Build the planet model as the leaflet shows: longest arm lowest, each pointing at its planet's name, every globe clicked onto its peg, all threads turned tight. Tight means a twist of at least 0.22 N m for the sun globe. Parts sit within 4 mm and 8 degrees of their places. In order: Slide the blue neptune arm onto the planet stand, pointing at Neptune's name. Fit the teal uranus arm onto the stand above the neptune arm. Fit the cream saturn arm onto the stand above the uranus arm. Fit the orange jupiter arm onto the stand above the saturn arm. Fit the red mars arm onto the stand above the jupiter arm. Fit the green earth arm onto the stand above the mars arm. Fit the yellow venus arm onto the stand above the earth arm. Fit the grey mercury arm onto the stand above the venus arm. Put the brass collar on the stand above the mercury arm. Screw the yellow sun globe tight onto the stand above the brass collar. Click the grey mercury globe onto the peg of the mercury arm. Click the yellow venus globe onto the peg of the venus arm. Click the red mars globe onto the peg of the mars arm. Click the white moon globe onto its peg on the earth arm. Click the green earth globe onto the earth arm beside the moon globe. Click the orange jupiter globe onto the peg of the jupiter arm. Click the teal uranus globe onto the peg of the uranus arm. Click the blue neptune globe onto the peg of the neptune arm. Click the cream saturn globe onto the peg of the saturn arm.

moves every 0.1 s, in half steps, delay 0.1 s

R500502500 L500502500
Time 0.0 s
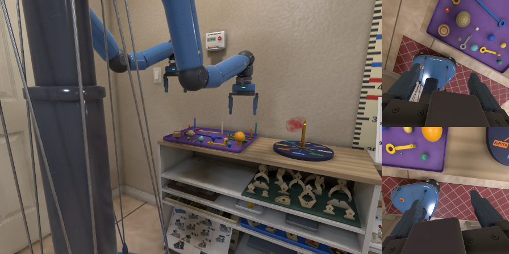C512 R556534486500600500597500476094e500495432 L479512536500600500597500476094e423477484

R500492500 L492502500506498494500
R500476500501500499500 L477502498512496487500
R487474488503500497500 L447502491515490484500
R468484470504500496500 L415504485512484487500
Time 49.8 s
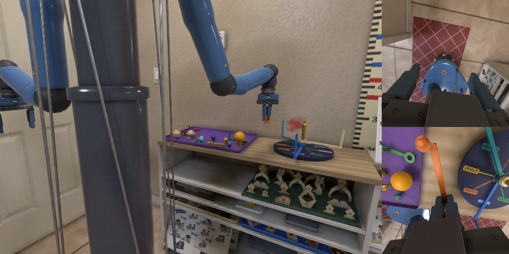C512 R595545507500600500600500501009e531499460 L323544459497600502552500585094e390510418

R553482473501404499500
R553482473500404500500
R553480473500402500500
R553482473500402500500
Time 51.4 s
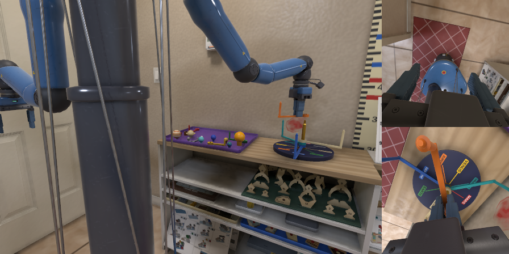C512 R623539494500600500484500599009e550488460 L323544459497600502552500585094e390510418

R497528494
R500532497
R499534499
R499532499
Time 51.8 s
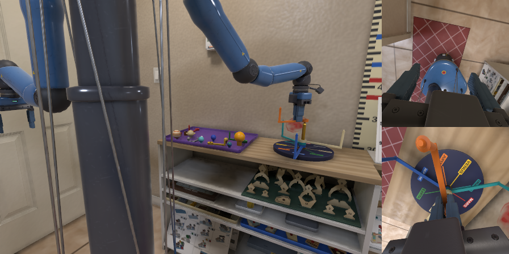C512 R623546494500600500484500599009e550489460 L323544459497600502552500585094e390510418

R499534499
R499536499
R499550499
R499564499
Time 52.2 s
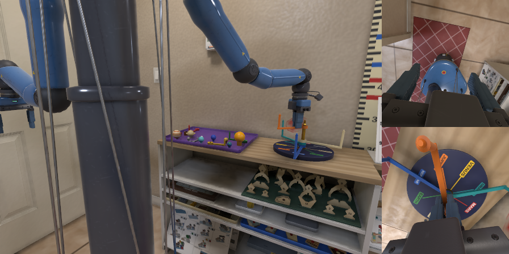C512 R623555494500600500484500599009e550488460 L323544459497600502552500585094e390510418

R499556499
R499538499
R499522499
R499512499
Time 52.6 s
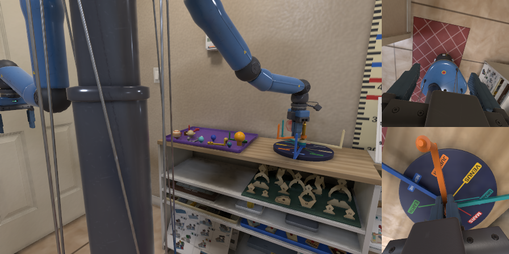C512 R623564494500600500484500599009e552486461 L323544459497600502552500585094e390510418

R499510499
R499510499
R499506499
hold
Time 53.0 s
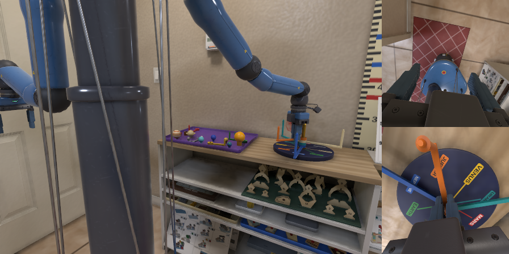C512 R623566494500600500484500599009e553486461 L323544459497600502552500585094e390510418

hold
R499500499501500501513
hold
hold
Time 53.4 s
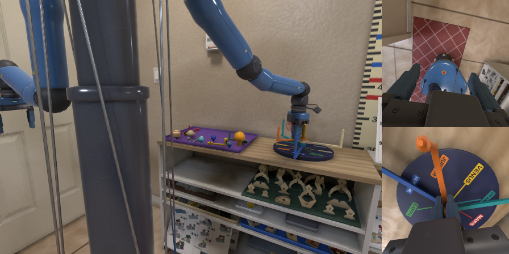C512 R623566494500600500484500599009e553485461 L323544459497600502552500585094e390510418

hold
hold
hold
R497498497
R497482497
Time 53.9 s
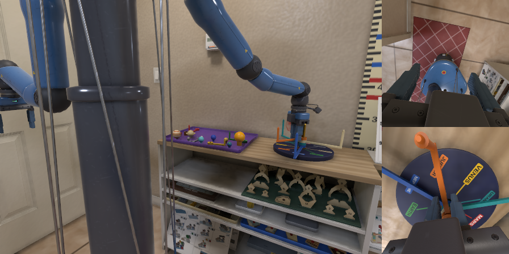C512 R623566494500600500484500599022e553485461 L323544459497600502552500585094e390510418

R496460496
R480438489
R463422481
R457430478
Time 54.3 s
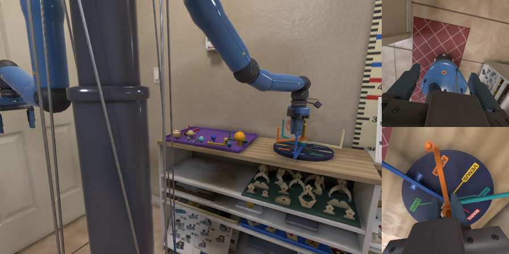C512 R622558493500600501484500599022e549489459 L324544459497600502552500585094e390510418

R459452480500500500500
R464474482
R476488488
R487494493
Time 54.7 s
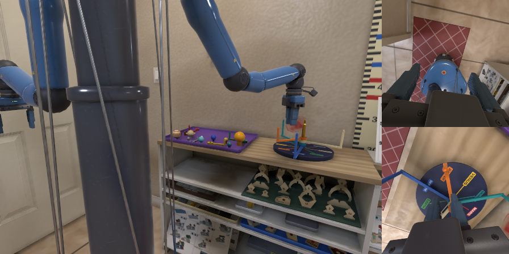C512 R613546489501600501484499599022e540497455 L323544459497600502552500585094e390510418

hold
hold
hold
hold
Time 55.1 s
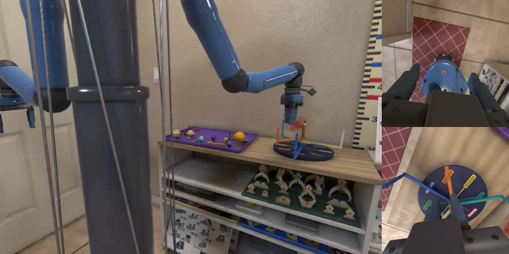C512 R612546489500600500484500599022e539497454 L323544459497600502552500585094e390510418

B501500500
B506499500
B514498500
B521498500
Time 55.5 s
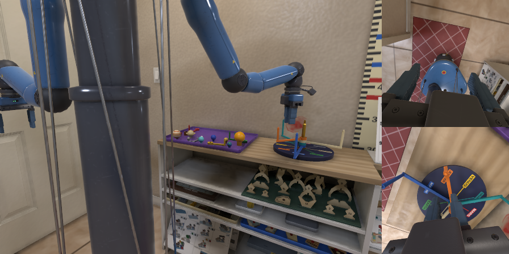C512 R612546491500600501484499599022e538497457 L324544461497600502552500585094e390510421

B526497500
B531496499
B536495500
B538496501
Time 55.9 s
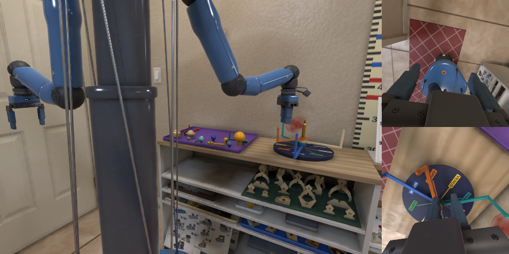C512 R612546505500600500484500599022e536499469 L324544476497600502552500585094e388510435

B539495501
B538495500
B536494500
B533495500
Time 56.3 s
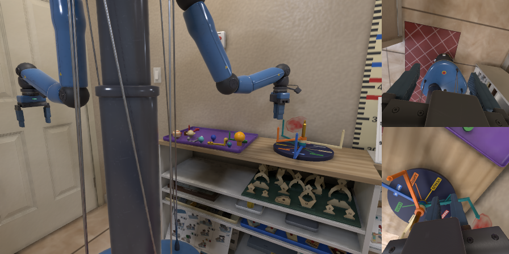C512 R610546519500600500484500599022e535499481 L322544490497600502552500585094e387510448

B528496500
B521498500
B514499500
B508499500
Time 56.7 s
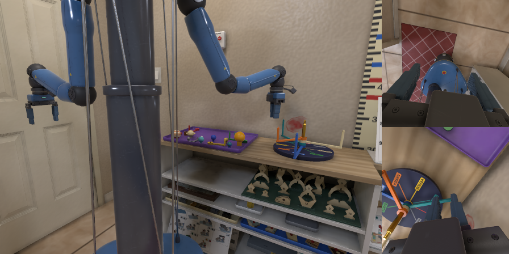C512 R610546532500600500484500599022e535499495 L322544502497600501552500585094e387510462

hold
hold
hold
hold
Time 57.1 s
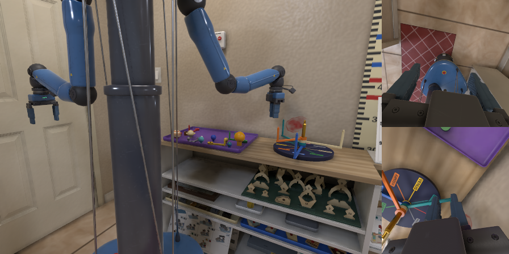C512 R611546532500600500484500599022e535499496 L322544503497600502552500585094e387510462

hold
hold
hold
hold
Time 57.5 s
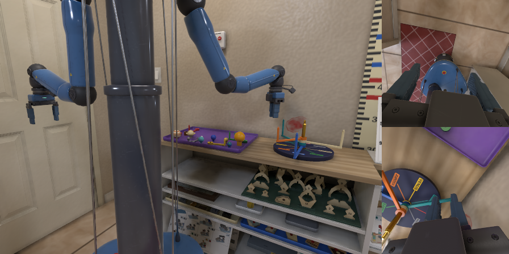C512 R610546532500600500484500599022e535499496 L322544503497600502552500585094e387510462

hold
hold
R476498502500496500500 L497502497
R451498508500492500500
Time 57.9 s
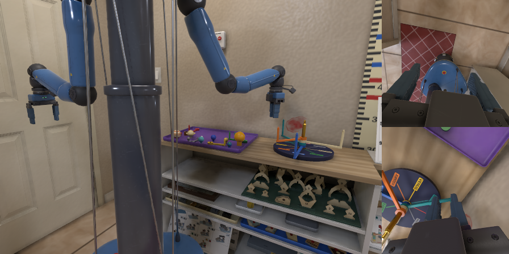C512 R609546532500600500483500599022e533500496 L322544503497600502552500585094e387510462

R418504519500484500500 L497504497
R389510529500478500500
R375518538500474500500
R371524542500472500500
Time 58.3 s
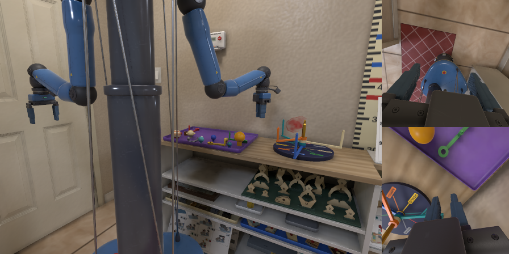C512 R587548539500600500468500595022e518506493 L322544502497600502552500585094e387510462

R371528548500472500500
R372530552501472501500
R375530558501472501500
R377530562501472501500
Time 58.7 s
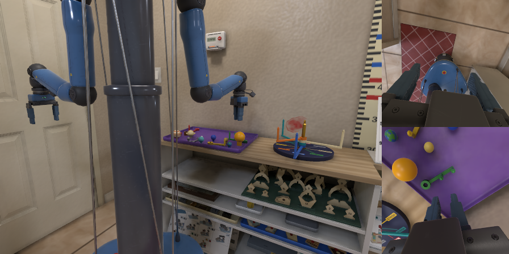C512 R563553549501600500451500587022e506509490 L322544502497600502552500585094e387510462

R380532567501474501500
R381532572501474501500
R384530577500472500500
R386528582500472500500
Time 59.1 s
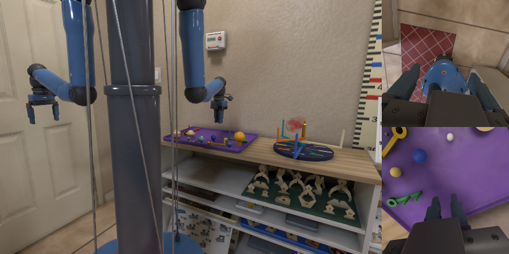C512 R534560567501600500432501573022e500509490 L322544502497600502552500585094e387510462

R390528586501472501500
R394530587500472503500
R400528590500474503500
R410522585501476501500
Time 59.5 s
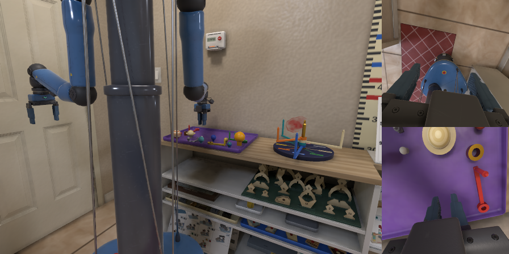C512 R514566584501600499419501559022e499508500 L322544502497600502552500585094e387510462

R435514562503484500500
R463508536501490501500
R479504519
R489502509501498501500
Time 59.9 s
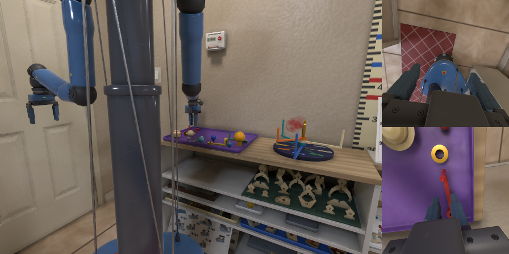C512 R502569596500600499413501550022e496503513 L322544503497600502552500585094e387510462

R494500503
hold
hold
hold
R500508500
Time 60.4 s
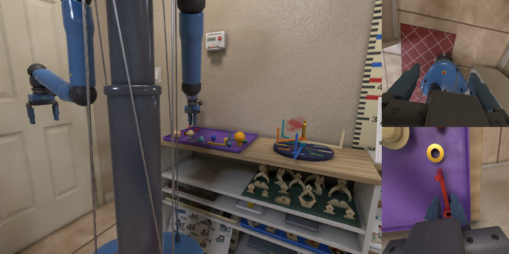C512 R501569597500600500413500549022e496503515 L322544503497600502552500585094e387510462

R503518503
R507530507501498499500
R509536511
R507530510
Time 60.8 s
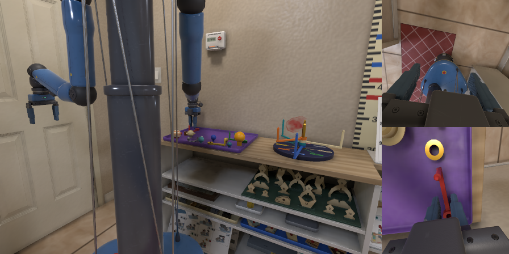C512 R502575599500600500413500549022e496501518 L322544502497600502552500585094e387510462

R504522504
R500516500
R499514499
R499508496
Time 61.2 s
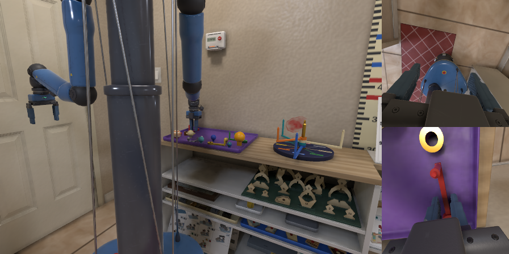C512 R504579600500600500413500549022e496500520 L322544503497600502552500585094e387510462

hold
hold
hold
R497500497500500500478
hold
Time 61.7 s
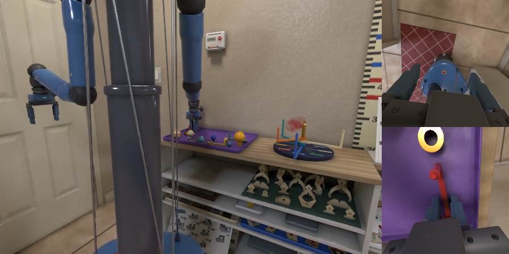C512 R504581600500600500413500549022e497500520 L322544502497600502552500585094e387510462

hold
hold
hold
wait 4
R499484496
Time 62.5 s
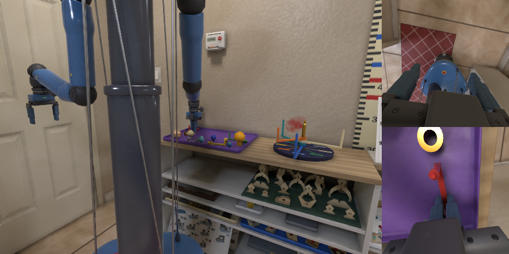C512 R504581600500600500413500549009e497500520 L322544502497600502552500585094e387510462

R497468494
R497446492
R497430483
R498438462500500500500
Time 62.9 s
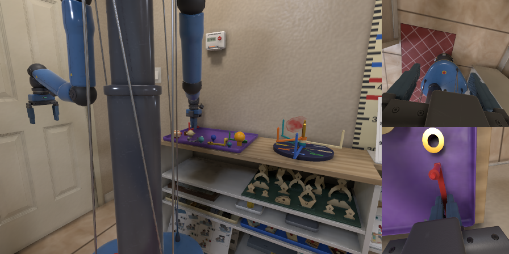C512 R504571600500600501413500549009e496502516 L322544503497600502552500585094e387510462

R496458443
R495478448
R496494463
R497500477
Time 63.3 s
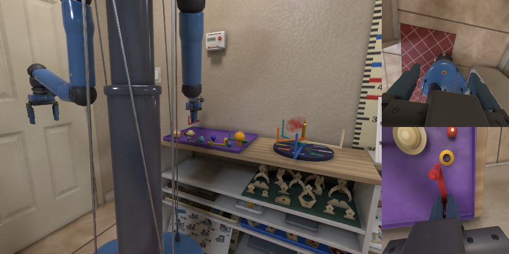C512 R503563590500600501413500549009e496506506 L322544502497600502552500585094e387510462

R498502487
hold
hold
hold
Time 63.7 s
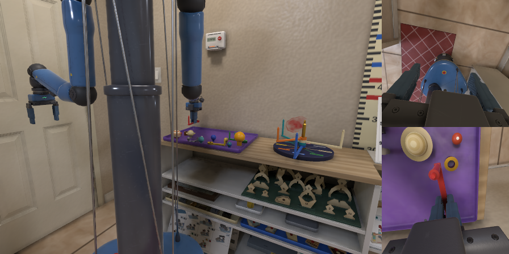C512 R503564588500600500413500549009e496506505 L322544503497600502552500585094e387510462

B497498500
B489494500
B478488500
B468482500
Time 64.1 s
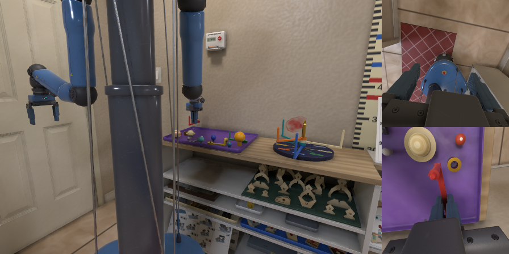C512 R506564585501600500413501549009e499506501 L325545499498600501552500585094e391510458

R503496489 B461478500
B459477500
B462479499
B468483500
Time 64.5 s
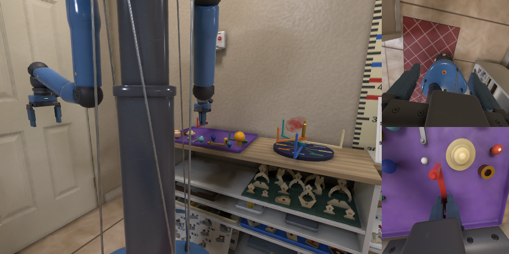C512 R520563567500600501413499549009e512506485 L339543482497600502552500585094e403510442

B477488500
B489494500
hold
hold
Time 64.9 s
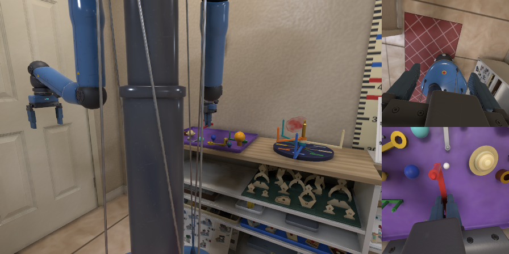C512 R523563562500600501413500549009e516506479 L342544476497600502552500585094e407510436

hold
hold
hold
hold
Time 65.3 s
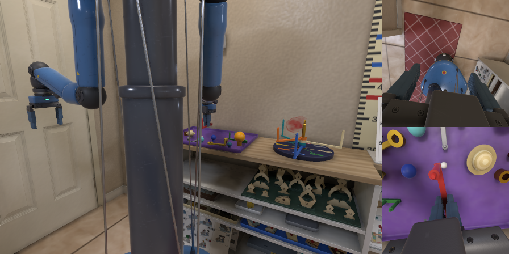C512 R523564562500600500413500549009e516506479 L342544477497600502552500585094e407510437

hold
hold
R511496491500512500500 L496504499
R532490481500528500500
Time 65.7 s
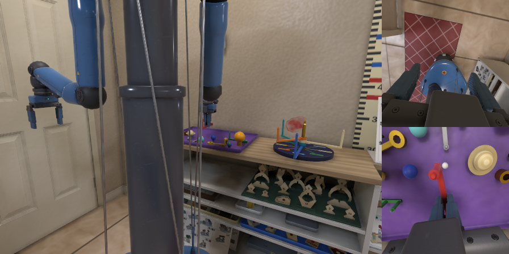C512 R524563562500600500415500552009e516507478 L342544477497600502552500585094e407510437

R562484465500548500500
R587478453500568500500
R601474447500582500500
R608474446499588499500
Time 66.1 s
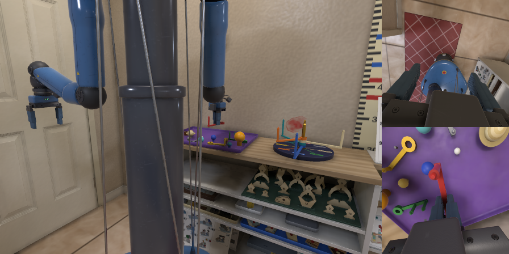C512 R539559554499600501442499581009e518508474 L342544477497600502552500585094e407510437

R609474444499590499500
R609474444499590499500
R609472444499590499500
R612470444499592499500
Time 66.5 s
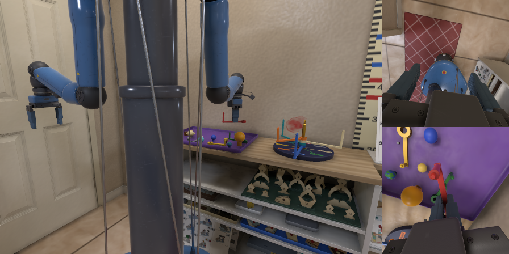C512 R567553541500600500516500599009e524508469 L342544477497600502552500585094e407510437

R612472444500590500500
R612472444500590500500
R612472444499592499500
R612472444499590499500
